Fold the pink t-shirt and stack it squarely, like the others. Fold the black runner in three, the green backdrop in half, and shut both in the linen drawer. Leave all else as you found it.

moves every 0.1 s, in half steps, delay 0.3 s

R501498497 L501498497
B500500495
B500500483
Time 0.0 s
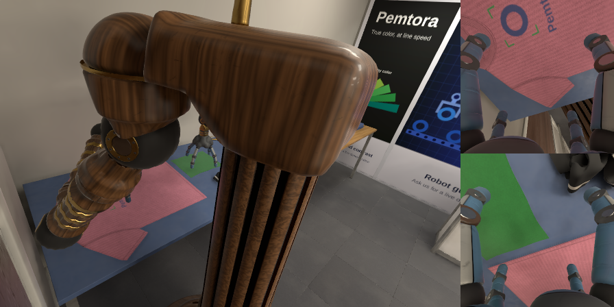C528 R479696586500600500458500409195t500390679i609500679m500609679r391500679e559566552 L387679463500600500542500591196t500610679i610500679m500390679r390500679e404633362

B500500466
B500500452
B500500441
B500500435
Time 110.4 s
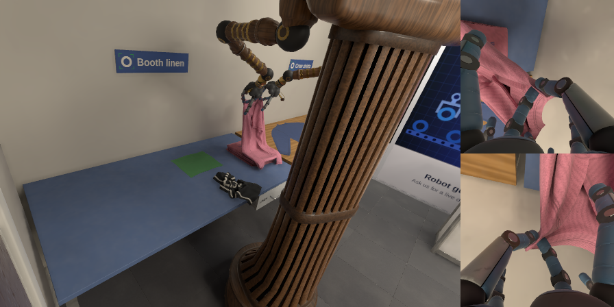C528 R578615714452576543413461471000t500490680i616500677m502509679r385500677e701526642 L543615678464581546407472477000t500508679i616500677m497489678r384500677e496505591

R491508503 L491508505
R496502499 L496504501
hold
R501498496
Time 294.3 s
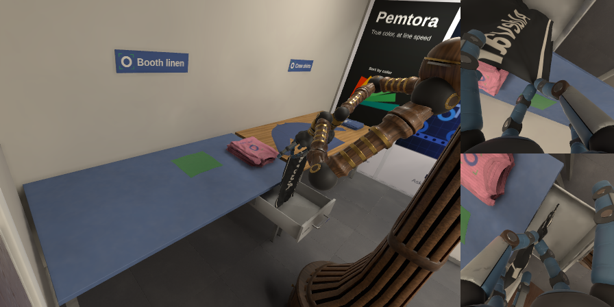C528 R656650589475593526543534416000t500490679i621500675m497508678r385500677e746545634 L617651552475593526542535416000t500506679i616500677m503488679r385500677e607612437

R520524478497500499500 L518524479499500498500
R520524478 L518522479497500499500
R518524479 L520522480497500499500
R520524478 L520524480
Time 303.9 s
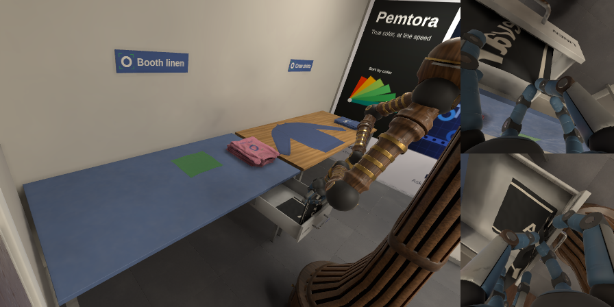C528 R688704556480596521544528415000t500492677i550500679m497511677r385500677e751586617 L648704519480596522544528415000t500508677i616500677m503489677r450500679e617615413

R486518515504500505500 L488518515503500503500
R488518515503500503500 L488518515503500503500
R488518515503500503500 L488518515503502503500
R488518515503500503500 L488518515503502503500
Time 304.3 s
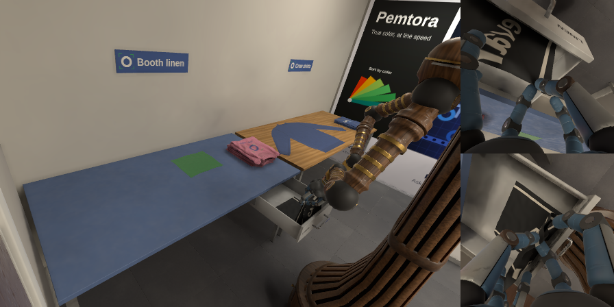C528 R685709559478594524543532415000t500492677i550500679m497511677r385500677e750588616 L646709522477595524544531416000t500508677i616500677m503489677r450500679e618616415

R490518512503502503500 L490518514505500502500
R490518512503502503500 L490518512503500503500
R488518515503500503500e499512492 L488516513503502503500
R488518515503500503500e499510492 L488516515503502503500
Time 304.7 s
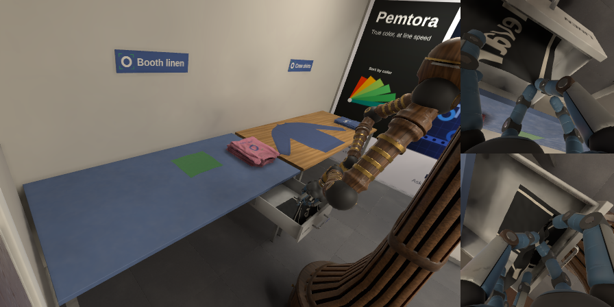C528 R682713563476593526542534416000t500492677i550500679m497511677r385500677e749590615 L643713526476594526542534416000t500508677i616500677m503489677r450500679e619617417

R488516513503502501500e497510492 L490518514503500503500
R490514512503502501500 L491516512503500503500
R491514512503500503500 L491512510
R494510508 L492510507503502501500
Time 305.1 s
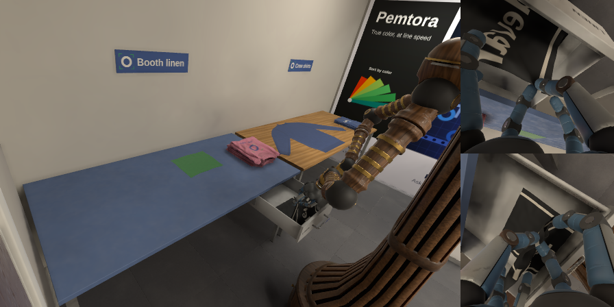C528 R679718567475592529541537417000t500492677i550500679m497511677r385500677e749593613 L640718530474592528541537417000t500508677i616500677m503489677r450500679e621619419

R497506503 L496506506
R498502501 L498502501501500502500
hold
hold
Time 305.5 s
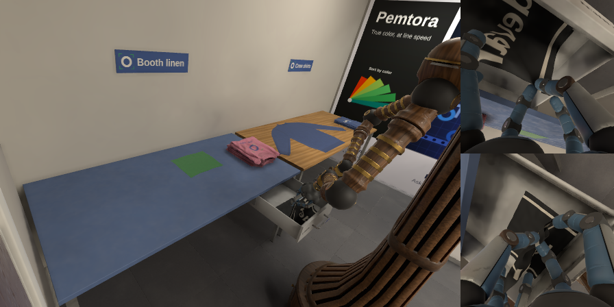C528 R677720569474592530540539417000t500492677i550500679m497511677r385500677e749594612 L638720532473592530540539417000t500508677i616500677m503489677r450500679e621619421

hold
hold
hold
R503498501
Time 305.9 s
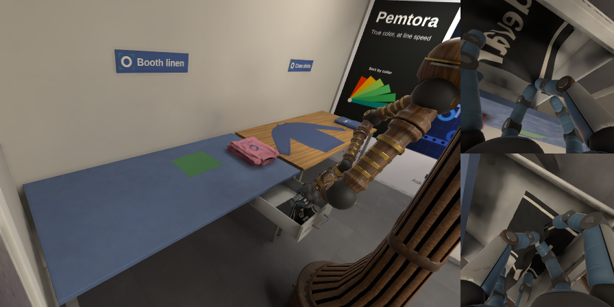C528 R677720569473592530540539417000t500492677i550500679m497511677r385500677e748594612 L638720532472591529540539417000t500508677i616500677m503489677r450500679e621620421

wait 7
R499502503502500499500 L499502503
R496506506503502501500 L498506505
R494510506503502501500 L494510508503500501500
R493512509503502501500 L493512511503502503500
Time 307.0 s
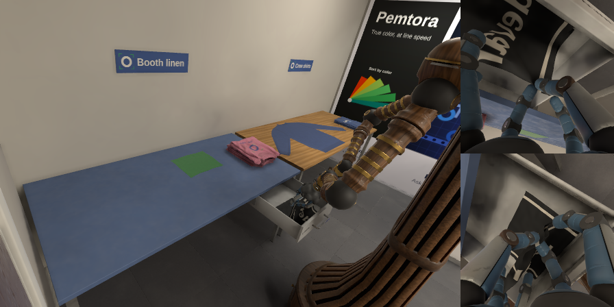C528 R677720569474592530540539417000t500492677i550500679m497511677r385500677e749594612 L638721532472591529540539417000t500508677i616500677m503489677r450500679e621620421

R490516512503502501500 L492516513503502503500
R488518515505502502500 L489518517503502503500
R489518517 L489518517503502503500e515510514
R489518517505502502500 L489518517501502504500
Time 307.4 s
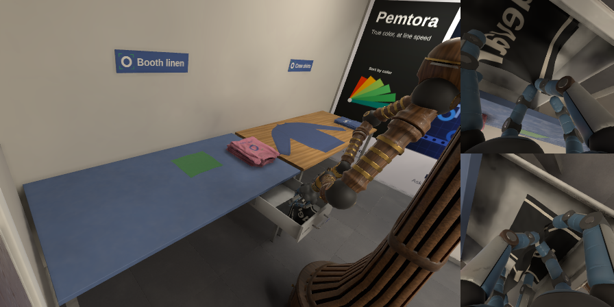C528 R675724572474591533538541417000t500492677i550500679m497511677r385500677e747596610 L636724535471591531539541417000t500508677i616500677m503489677r450500679e622621423

R489518517505502502500 L489518517504502505500
R488520515505502502500 L488518515
R486518515 L488518515503500503500
R486518515503502503500 L489518517503502503500
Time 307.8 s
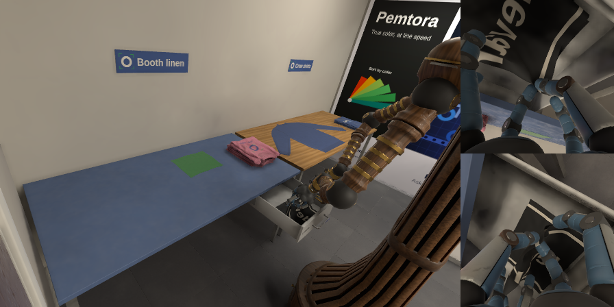C528 R672727575473589536537544418000t500492677i550500679m497511677r385500677e746597608 L633728539470590533537543417000t500508677i616500677m503489677r450500679e625622425

R489518517505502502500 L489518517503502503500
R488518515 L486518515501502504500
R486518515503502503500 L486518515501502504500
R486518515503502503500 L489518517503502503500
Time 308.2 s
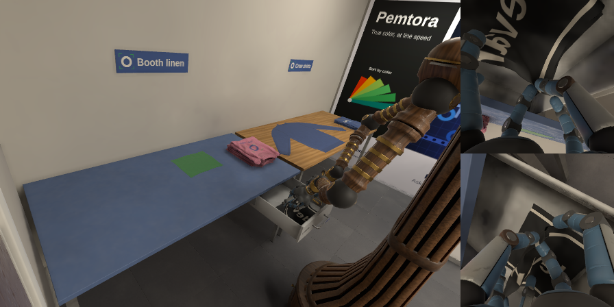C528 R669732579472588539535547419000t500492677i550500679m497511677r385500677e744600606 L630732543468588535535545418000t500508677i616500677m503489677r450500679e627624428

R488518515503502501500 L488518515503502503500
R488518515504502501500 L488518515503502503500
R488518515505502502500 L488518515
R486518515 L488518515501502504500
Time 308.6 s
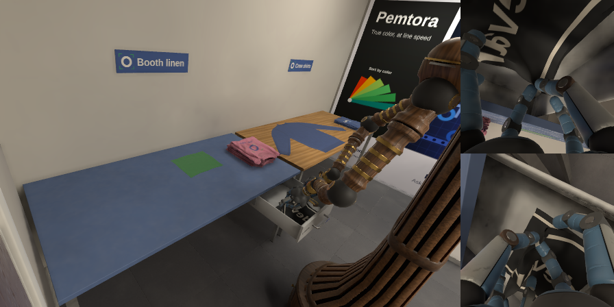C528 R665737584472586542533549420000t500492677i550500679m497511677r385500677e742603602 L627737547466587537532547418000t500508677i616500677m503489677r450500679e629626432

R486518515503502501500 L486516515
R486516515503502503500e505522479 L487516517503502503500
R486516515e519528476 L486516515
R487516517e510520480 L486516515
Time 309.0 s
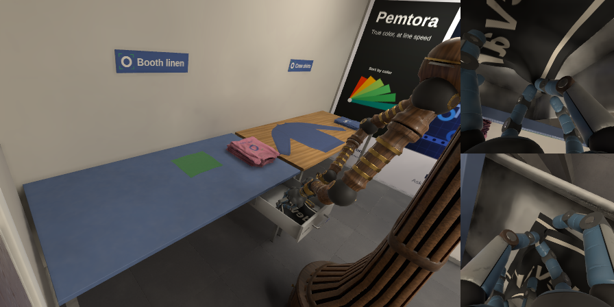C528 R663741587472585544532552421000t500492677i550500679m497511677r385500677e740605599 L624741550465586538530549418000t500508677i616500677m503489677r450500679e631627435

R485514518503500501500 L485516516501500502500
R485514516 L487514517
R486514515501500502500 L486512515503500501500
R488510513 L488510513
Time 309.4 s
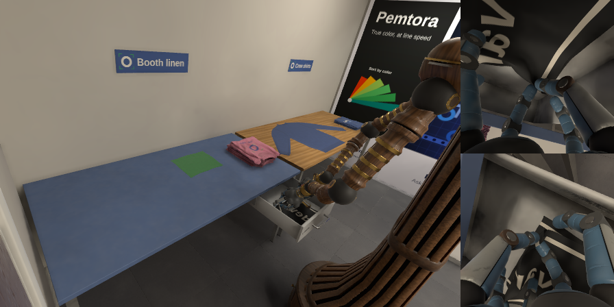C528 R659745591471584545531553421000t500492677i550500679m497511677r385500677e742609595 L620745554464585539529550418000t500508677i616500677m503489677r450500679e634628440

R493506509 L493508509
R496504506 L496504508
L499500503501500502500
R500500500
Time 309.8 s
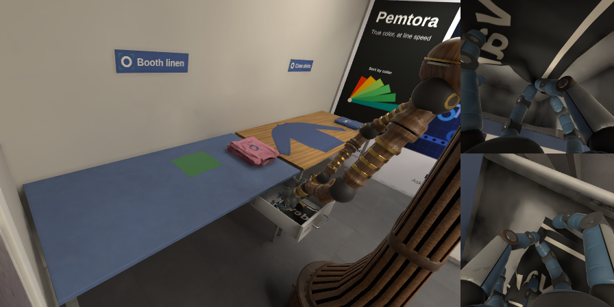C528 R656748594471584546530554421000t500492677i550500679m497511677r385500677e739611592 L617748558463584539529551419000t500508677i616500677m503489677r450500679e636629444

hold
hold
hold
hold
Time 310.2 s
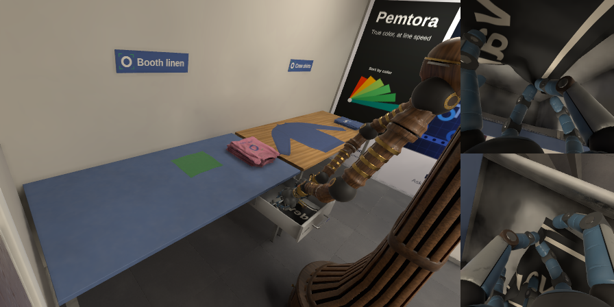C528 R655748595470584546530554421000t500492677i550500679m497511677r385500677e738611592 L617748559463584539529551419000t500508677i616500677m503489677r450500679e637629446

Lt500512501m497492501
hold
Lt500512501m497492501
Lt500513500m499492500
Lt500514500m500492500
Lt500516501m500492500
Lm500491500
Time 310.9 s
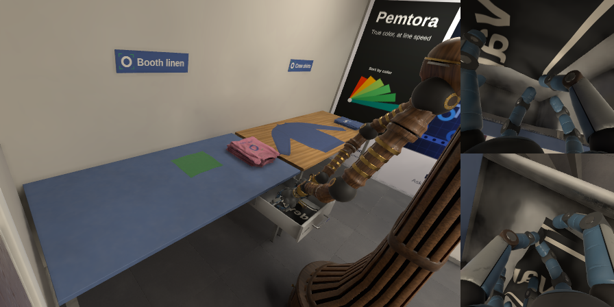C528 R655748595470584546530554421000t500492677i550500679m497511677r385500677e738611592 L617748559463584540529551419017t500519678i616500677m500483678r450500679e637629446

Lm500490501
Lm500489502
hold
Lm500495501
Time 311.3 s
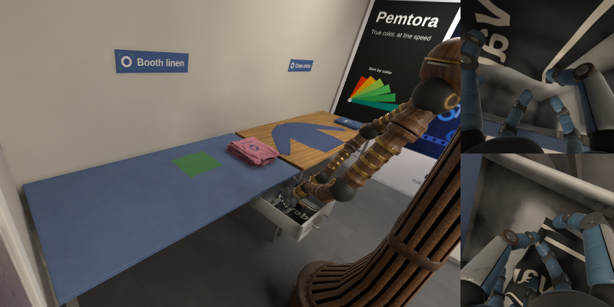C528 R655748595470584546530554421000t500492677i550500679m497511677r385500677e738611592 L617748559463584540529551419042t500536678i616500677m500474677r450500679e637629446

hold
Rt500493501m503508501
Rt500487501
Rm503508501
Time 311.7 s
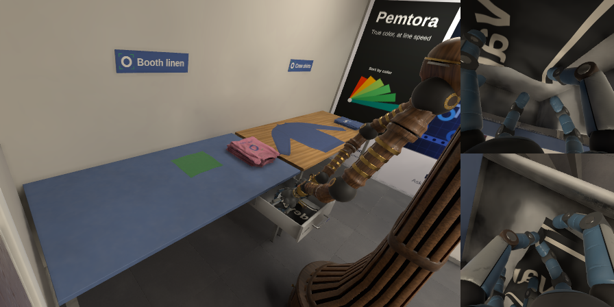C528 R655748595470584546530554421000t500492677i550500679m497511677r385500677e738611592 L617748559463584540529551419055t500537679i616500677m500464679r450500679e637629446

Rt500487500m501508500
Rt500487500m500508500
Rt500485501m500508500
Rt500488501m500509500
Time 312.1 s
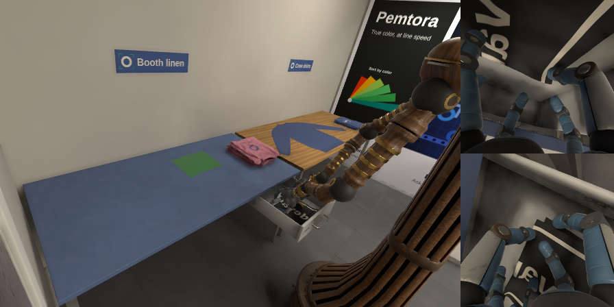C528 R655748595470584546530554421021t500479678i550500679m500519678r385500677e738611592 L617748559463584540529551419055t500537679i616500677m500463679r450500679e637629446

Rt500493501m500510501
Rm500511501
hold
Rm500504501
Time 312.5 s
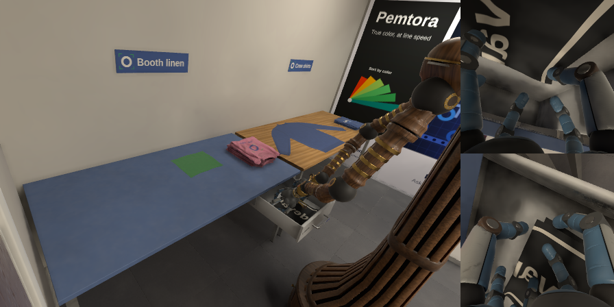C528 R655748595470584546530554421044t500464679i550500679m500528677r385500677e738611592 L617748559463584540529551419055t500537679i616500677m500463679r450500679e637629446

hold
hold
R503490497 L503490497
R506480494 L506480492
R509468488 L507468489499500498500
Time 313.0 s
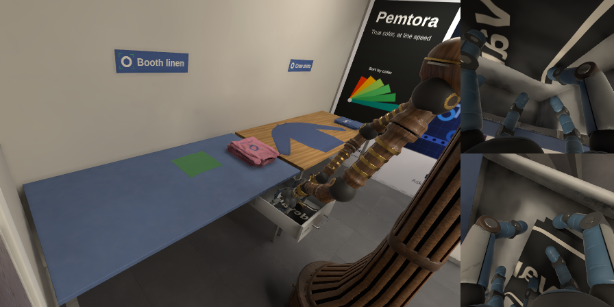C528 R655748595470584546530554421055t500463679i550500679m500537679r385500677e738611592 L617748559463584540529551419055t500537679i616500677m500463679r450500679e637629446

R510460486499500498500 L510460488
R512452487497500497500 L512452485497500497500
R514444486492500496500 L513446483494500494500
R514442486490500495500 L513442483491500493500
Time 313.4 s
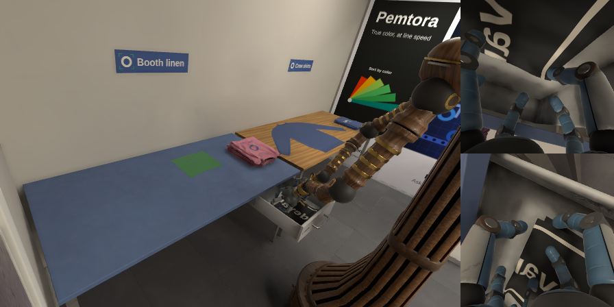C528 R657743593470584546530554421055t500463679i550500679m500537679r385500677e741608596 L618743557463584539529551419055t500537679i616500677m500463679r450500679e634628441

R512442487490500495500 L512442485491500493500
R510442488488500496500 L509440488491500493500
R509440490488498496500 L507440489491500493500
R505440496487498494500 L502440493490500491500
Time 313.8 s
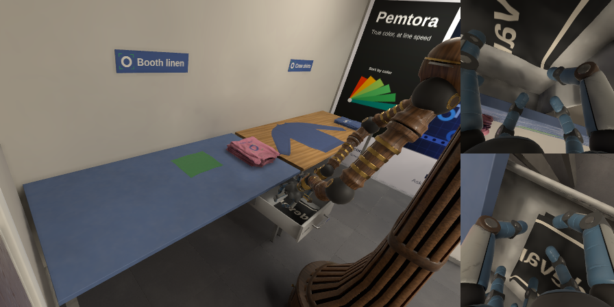C528 R659733591472587542532549419055t500463679i550500679m500537679r385500677e744603603 L620733554466587536531547417055t500538679i616500677m500463679r450500679e628626436

R499440498487500492500 L497440497490500491500
R497440499487500492500 L495440498488500490500
R496440501487500492500 L494440496488500490500
R496438501486500490500 L492438496488500490500
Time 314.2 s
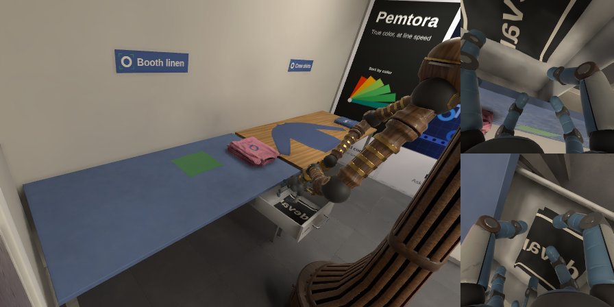C528 R661720589475591534534541415055t500463679i550500679m500537679r385500677e748594612 L622721551472591531533539414055t500538679i616500677m500463679r450500679e622622433

R496440499486500490500 L490440497488500490500
R494444500487500492500 L489444498490500491500
R494452500487500494500 L491452499491500493500
R496464501492500494500 L493464498494500494500
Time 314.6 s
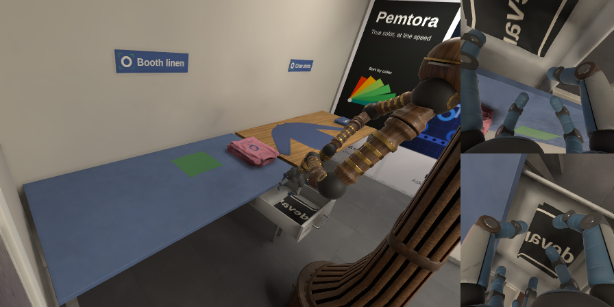C528 R661707588480595524536530412055t500463679i550500679m500537679r385500677e748583619 L621708551479595523536529411055t500538679i616500677m500463679r450500679e617619434

R496476501494500496500 L496474499496500495500
R497486499 L497486499497500497500
hold
hold
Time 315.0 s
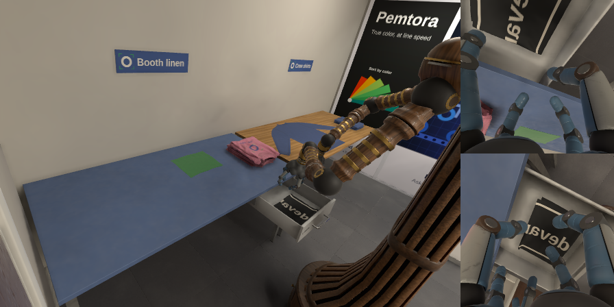C528 R660697589485598516538520410055t500463679i550500679m500537679r385500677e746575624 L618697550485598516537521410055t500538679i616500677m500463679r450500679e613616436

hold
R497494499498504501500t500503500i539500504m500497500r469500480 L489494504498504501500t500498500i530500481m500503500r461500504
R492490496498510501500t500504499i595500479m500494498r470500481 L474490511498508501500t500497499i529500481m500506498r405500479e475484520
R485486493497516499500t500514494i584500481m500480491r481500488 L458486519497514499500t500487494i519500488m500520491r416500481e463474528
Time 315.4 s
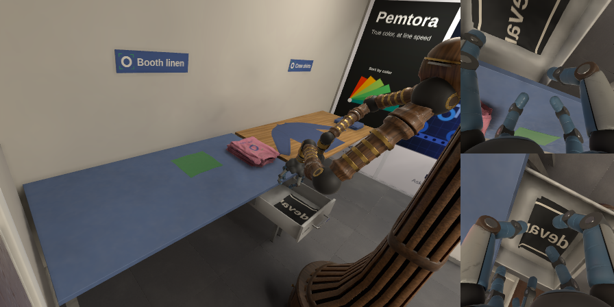C528 R659696588486598515538519409055t500463679i550500679m500537679r385500677e746574624 L618696550486598515537519409055t500538679i616500677m500463679r450500679e612616437

R477480489496520499500t500504498i557500475m500495498r492500493 L448482527496520499500t500499500i507500493m500502500r443500474
R474476486494524500500t500509496i513500491m500487495r502500502 L437476531494526500500t500492497i502500498m500512495r485500490
R473476484494528500500t500493504i507500494m500510505r496500496 L434474534494530500500t500506504i505500495m500491505r492500494
R472476482493530498500 L436474536493530498500t500503502i503500497
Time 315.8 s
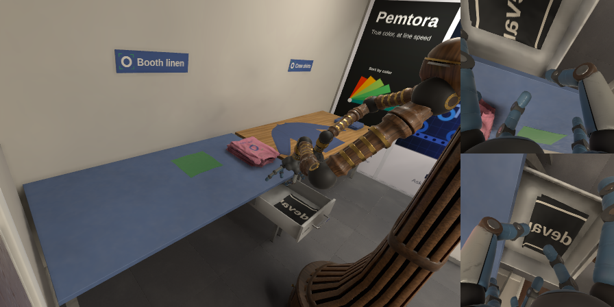C528 R657693588488598514529517406034t500472676i634500667m500525674r358500661e746575623 L611694553487598514530517406036t500530675i641500662m500474675r366500667e608613440

R474476480493530498500r498500498 L443474535493528498500i503500497
R475478477494530500500r495500496 L448474533496528499500e463452550
R473480478494530500500i501500499r495500496 L455478529496530499500i503500497
R475482477492528501500 L463480526494530500500m500499500
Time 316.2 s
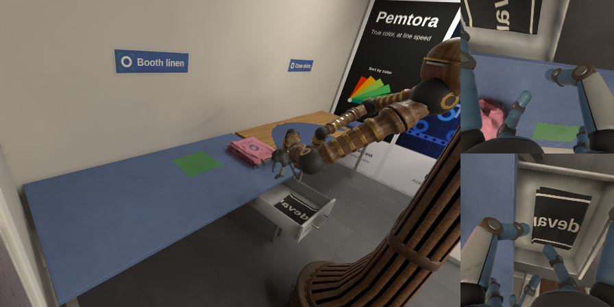C528 R650688584491599511508512401044t500467679i645500659m500531678r358500661e743578621 L597689561491599510508511401045t500533678i640500663m500469678r354500658e598604449

R474482475494528500500 L468482524494530500500
R474484475496530499500 L474482522496528499500
R477486472495530498500 L480484520495528498500
R477486470495530498500e470514481 L486486520495530498500
